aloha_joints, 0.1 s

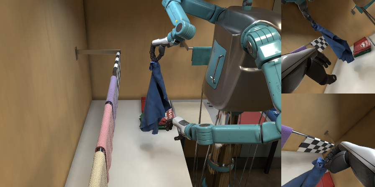R joints 111 -1 -107 108 78 -111 147, 394 -38 582, 18 -16 -97, 70 -67 24, 0, tips 14 42 123, 21 56 125, 4 54 124. L joints -20 46 -13 108 110 -31 -84, 316 204 320, 29 -42 -86, -50 70 -52, 37, tips 15 -21 124, 21 -73 126, 4 -73 125. Torso joints 623. Base. Camera 453 1142 986, 1 -89 -45, -100 -1 0
[-0.357, 0.797, -0.228, 1.877, 1.926, -0.545, -1.475, 0.38, 0.015, -0.021, 0.124, 0.021, -0.073, 0.126, 0.004, -0.073, 0.125, 1.939, -0.020, -1.868, 1.881, 1.366, -1.940, 2.563, 0.00, 0.014, 0.042, 0.123, 0.021, 0.056, 0.125, 0.004, 0.054, 0.124, 0.623, 0.000, 0.000, 0.000]

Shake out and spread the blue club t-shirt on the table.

[-0.353, 0.777, -0.222, 1.859, 1.942, -0.569, -1.510, 0.38, 0.015, -0.021, 0.124, 0.021, -0.072, 0.126, 0.004, -0.073, 0.126, 2.024, 0.002, -1.915, 1.977, 1.337, -1.835, 2.519, 0.00, 0.017, 0.056, 0.117, 0.020, 0.044, 0.120, 0.004, 0.052, 0.122, 0.624, 0.000, 0.000, -0.001]
